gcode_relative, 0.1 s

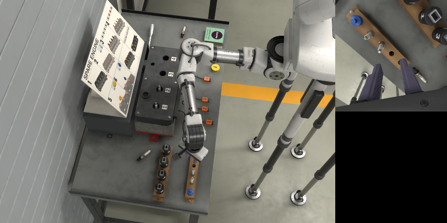R 534 382 155, 1 0 -100, 86 -50 1, 30. Base. Camera 531 1017 1681, 8 -48 -87, -99 -16 0

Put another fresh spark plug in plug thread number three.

G91 G1 X-3.3 Y4.2 Z-10.5
